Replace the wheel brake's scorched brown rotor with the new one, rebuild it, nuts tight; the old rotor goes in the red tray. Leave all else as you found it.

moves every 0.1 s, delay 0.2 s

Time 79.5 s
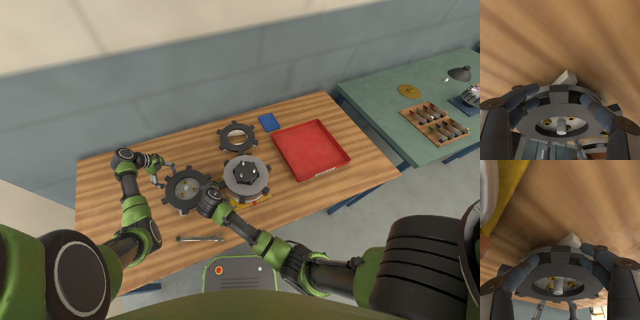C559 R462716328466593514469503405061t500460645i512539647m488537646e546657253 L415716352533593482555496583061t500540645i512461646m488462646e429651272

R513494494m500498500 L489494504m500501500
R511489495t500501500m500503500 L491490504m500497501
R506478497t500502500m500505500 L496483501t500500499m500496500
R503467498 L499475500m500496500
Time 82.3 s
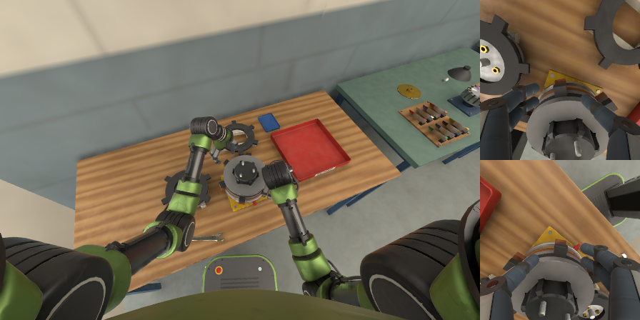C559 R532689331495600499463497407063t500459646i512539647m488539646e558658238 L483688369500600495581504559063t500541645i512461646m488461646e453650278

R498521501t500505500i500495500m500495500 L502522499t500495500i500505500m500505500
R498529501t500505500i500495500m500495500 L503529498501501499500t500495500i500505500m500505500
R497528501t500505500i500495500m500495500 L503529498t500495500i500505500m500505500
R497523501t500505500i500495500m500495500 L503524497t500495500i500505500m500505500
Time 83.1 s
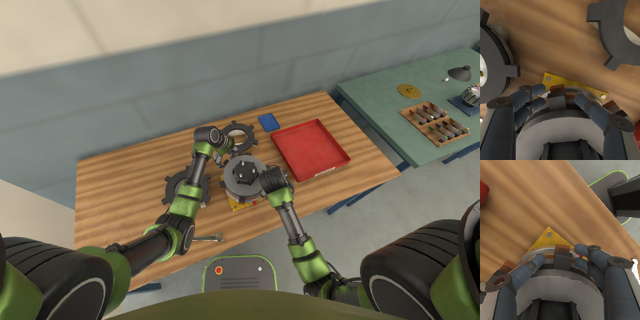C559 R531700332495600499463497407039t500471646i512527647m488527646e559657237 L485700368500600495582503558039t500529645i512472646m488472646e453651276

Rt500505500i500495500m500495500 L500499499t500495500i500505500m500505500
Rt500505500i500495500m500495500 Lt500495500i500505500m500505500
Rt500505500i500495500m500495500 Lt500495500i500505500m500505500
Rt500505500i500495500m500500501 Lt500495500i500505500m500505500
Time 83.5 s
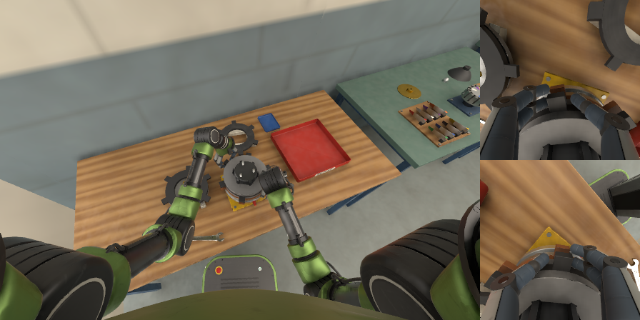C559 R530700332495600499463497407029t500476646i512522647m488522647e559657237 L485700368500600495582502558029t500523645i512477646m488477646e453651276

Rt500505500i500495500m500501500 Lt500495500i500505500m500499500
Rt500505500i500495500 Lt500495500i500505500m500499500
Rt500505500i500495500 Lt500495500i500505500
Rt500501500i500495500 Lt500498500i500505500
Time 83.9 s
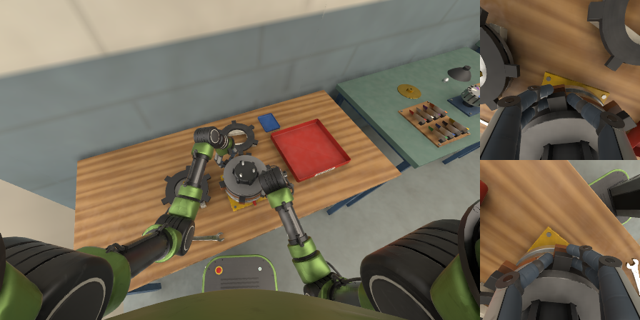C559 R530700332495600499463497407020t500483646i512516647m488523647e559657237 L485700368500600495582502558020t500517646i512484647m488477647e453651276

Ri500494500 Lt500501500i500505500
Ri500494500 Li500505500
Ri500494500 Li500506500
Ri500493500 Li500506500
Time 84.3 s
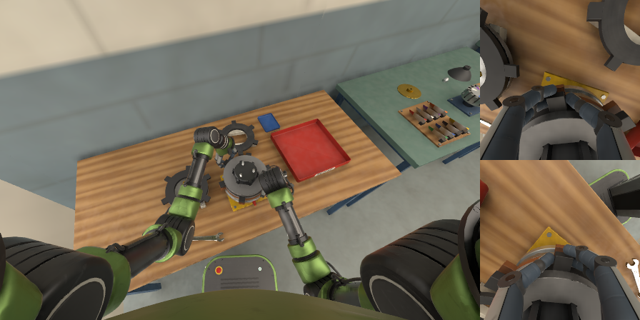C559 R530700332495600499463497407018t500483646i512511647m488523647e559657237 L485700368500600496582502558018t500518646i512488647m488477647e453651276

Rt500502500i500497499m500499500 Li500507500
Rt500512495i500491495m500491497 Lt500495498i500505498m500504499
Rt500521490i500484491m500483494 Lt500484494i500513494m500513496
Rt500527485i500479488m500479492 Lt500476488i500520489m500520493
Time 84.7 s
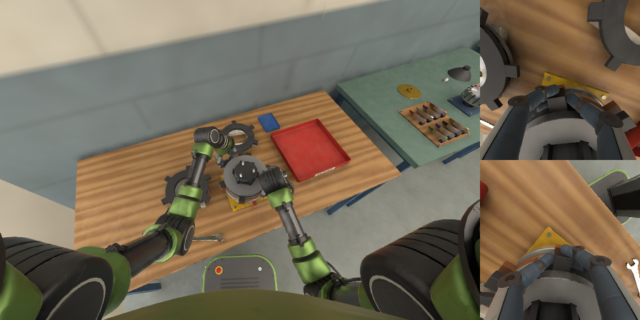C559 R531700332495600499463497407013t500485645i512508646m488522646e559657237 L485700368500600495582502558015t500516645i512491648m488478647e452651276

Rt500525487i500483491m500479492 Lt500474487i500520489m500522492
Ri500486493m500478491 Li500516491m500523491
Rt500523488i500487494m500477491 Li500514493m500524491
R499498500 Lt500477488
hold
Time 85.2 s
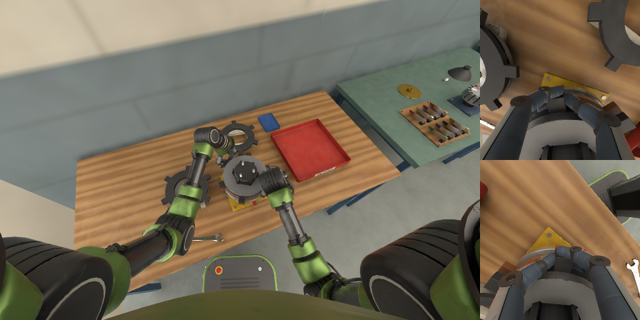C559 R531700332495600498463496407009t500487644i512504645m488522646e559657237 L484701368500600495581503558008t500513644i512497645m488478646e453651276

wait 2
R499496500500500500500 L501496498499500500500
R499492500499500501500 L501493499499500501500i500513494
R499486500 L501487499
R499479500i500488494 L501479499
R499470500 L501469498m500525490
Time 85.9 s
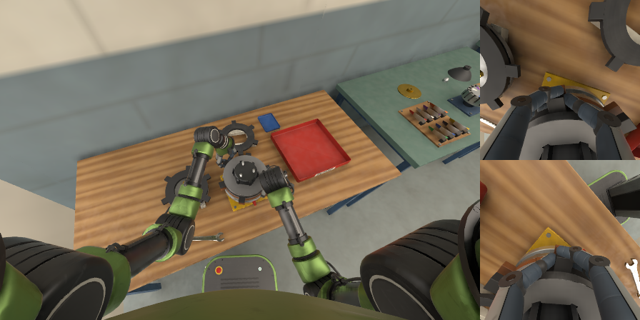C559 R531699331494600497463495407009t500487644i512504645m488522646e559657237 L484700368499600494581504558008t500513644i512497645m488478647e453651276

R499463499 L501462498
R499457499 L501456498
R499454500i500489495m500476490 L501454498
R499453500 L500453498
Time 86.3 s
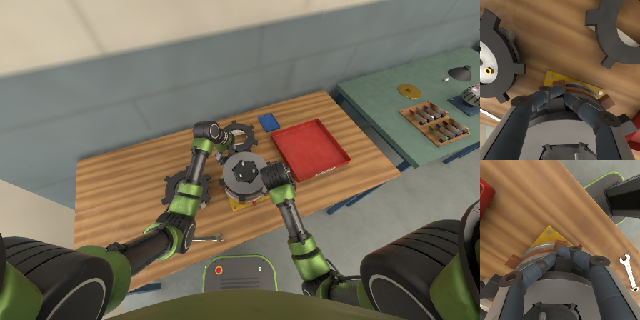C559 R531688331494600497463495407009t500487644i512504645m488522646e558658239 L485689368499600494581504558008t500513644i512497645m488478647e453650277

R496455500500499500500 L497454497
R484463502500495500500 L480463492499495500500i500512494m500526489
R469472504500489500500 L459472486499490500500
R452482507500483500500 L436483478499484500500
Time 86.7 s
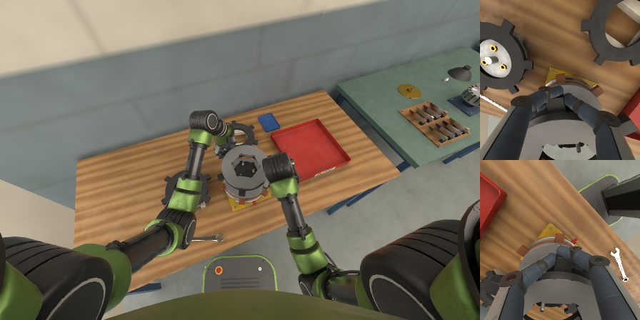C559 R530677332494600497464495407009t500487644i512504645m488522646e556658244 L483677367499600495581504559008t500513644i512496645m488478647e453649280

R440489509500479500500 L420490471500480500500
R432493511501477500500 L412494467500477500500
R428494512501476501500m500475489 L409495465500476500500
R426495512500476501500 L411496465500475500500
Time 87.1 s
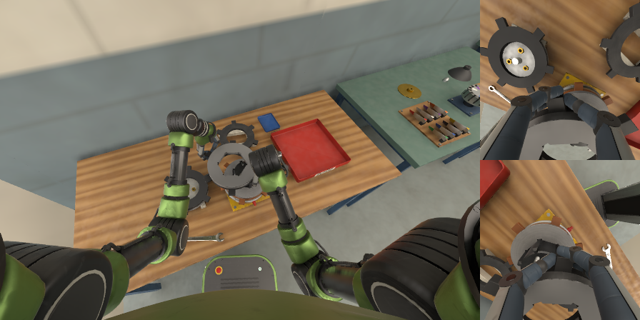C559 R514674334496600496483495402009t500487644i512504645m488522646e551657253 L461674360500600494568504573008t500513644i512496645m488478647e446653271

R425497513500476501500 L413498464500476500500
R424502513500476501500 L416503464499476500500
R424509512500476501500 L419509464499476500500i500511495m500527488
R428521511500478501500 L426521466499478500500
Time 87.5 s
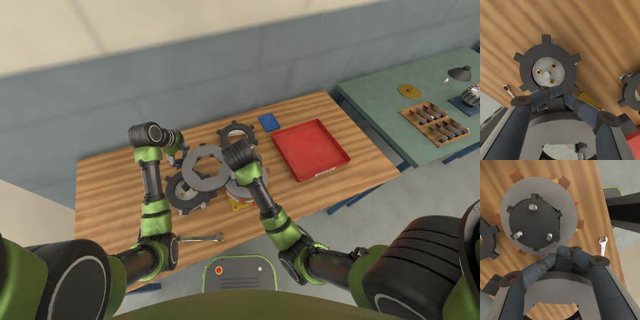C559 R491674339497600495509495401009t500487644i512504645m488522646e542655263 L434674350503600495546503589008t500513644i512496645m488478647e441656261

R436534510501480502500 L436535470500480500500
R454550507501486502500 L456551478500486501500
R473562503i500490496m500474489 L475562486
R489564500500496501500 L491563492
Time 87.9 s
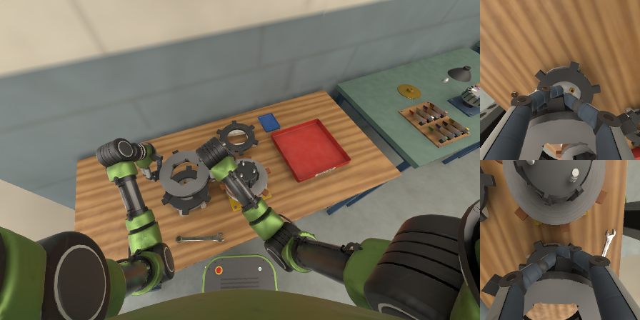C559 R471683343498600494531495405009t500487644i512504645m488522646e534652269 L412684341504600495526504597008t500513644i512496645m488478647e441657253

R497558499 L499557496
R500544499 L502543497500499500500
R501529499 L502529499
R500515499 L502516499
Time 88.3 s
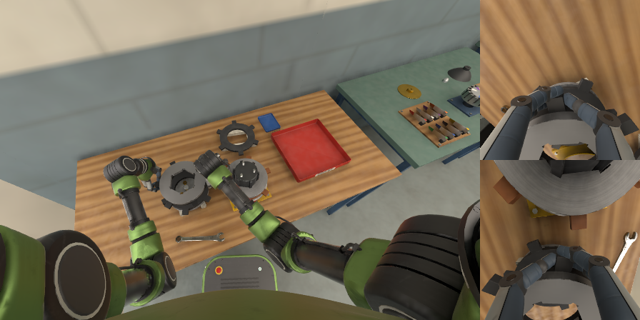C559 R467703343499600493535494406009t500487644i512504645m488522646e534653268 L409703339503600495523504597008t500513644i512496646m488478647e442658248

Li500510495
hold
R501498499
hold
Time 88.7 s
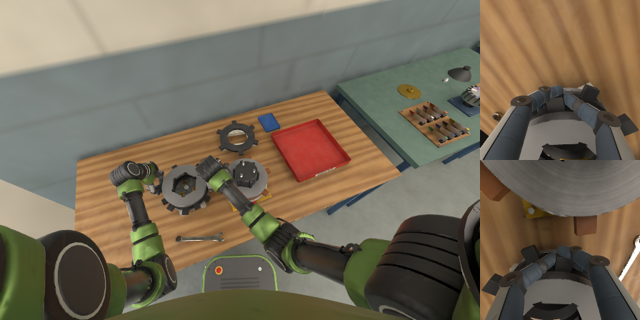C559 R467707343498600494535495406009t500487644i512504645m488522646e535653267 L409708339503600495522504597008t500513644i512496645m488478647e443658248

Rt500522489m500473488
R500499501499501501500 L502499500499500500500
R500503502497501501500 L502502502497500500500
R500507503 L501506503496500500500i500509496m500528487
R500512503497500501500 L502510503
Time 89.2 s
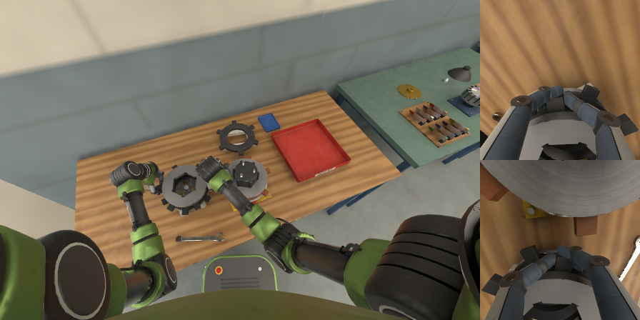C559 R467708343498600492534493406009t500487644i512504645m488522646e535653268 L409709339503600493522506597008t500513644i512496645m488478647e442658248

R500512502 L502512501
R501511500 L502510500
R500506499 L502506499
Ri500491496m500473487
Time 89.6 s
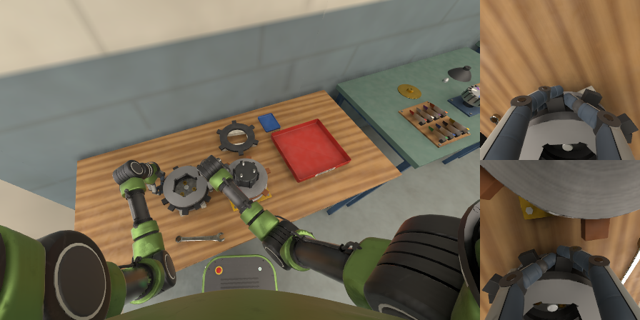C559 R467713344498599490535491407009t500487644i512504645m488522646e534652269 L409713340503600491522508597008t500513644i512496646m488478647e442657250

hold
hold
R501498499t500516492i500493497m500479491 Lt500483492i500506498m500522491
Rt500506498i500498499m500492498 L502498499t500494498i500502500m500508498
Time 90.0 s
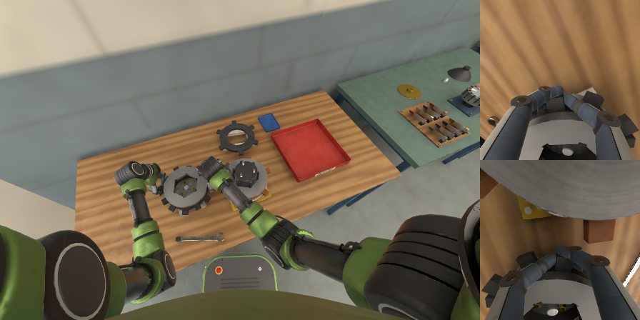C559 R467713344498600490535492407010t500487644i512504645m488523646e533652270 L409713340503600491522508597009t500513644i512496646m488477647e442657250

R502497499t500499500i500501500m500501500 L501497499t500501500i500499500m500499500
R503497499t500498500i500502500m500502500 Lt500502500i500498500m500498500
R503497499t500497500i500503500m500503500 L500497499t500503500i500497500m500497500
R503496499t500496500i500504500m500503500 L500496499t500504500i500496500m500497500
R503492498t500487501i500518500m500511500 L500493499t500513500i500482499m500489499
R503485498t500479501i500530500m500518500 L500487498t500521501i500472499m500482499
